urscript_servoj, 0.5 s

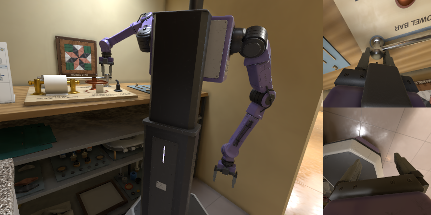R joints 38 22 40 62 -147 -25 118, 199 -242 420, 0 0 -100, 0 -100 0, 94. L joints 124 20 -75 103 81 -71 121, 213 658 958, 0 0 -100, -53 85 0, 41. Torso joints 763. Base. Camera -738 -235 1082, 88 40 -27, 43 -90 7
servoj([0.6656, 0.3866, 0.6904, 1.0782, -2.5659, -0.4341, 2.0528]) # right
rq_move(0) # right
servoj([2.1597, 0.3440, -1.3177, 1.7962, 1.4065, -1.2408, 2.1151]) # left
rq_move(145) # left
set_torso([0.763])
set_base([0.000, 0.000, 0.0000])

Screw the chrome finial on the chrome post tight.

servoj([0.6671, 0.3883, 0.6907, 1.0819, -2.5665, -0.4357, 2.0534]) # right
servoj([2.1463, 0.3391, -1.3237, 1.7983, 1.4269, -1.2557, 2.5707]) # left
rq_move(253) # left
set_base([0.000, 0.000, 0.0002])
